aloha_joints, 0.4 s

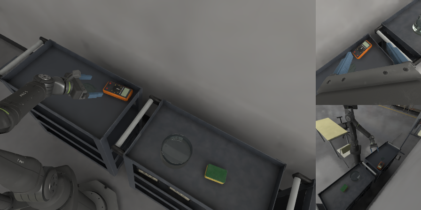R joints -75 3 121 -71 44 -74, 270 362 277, 76 28 -59, 34 -94 -2, 98. Camera 349 -269 1102, 18 49 -85, 97 -25 6
[-1.305, 0.059, 2.108, -1.246, 0.765, -1.299, 0.89]

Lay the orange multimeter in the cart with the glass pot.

[-1.343, 0.463, 1.788, -1.077, 1.035, -1.078, 0.89]
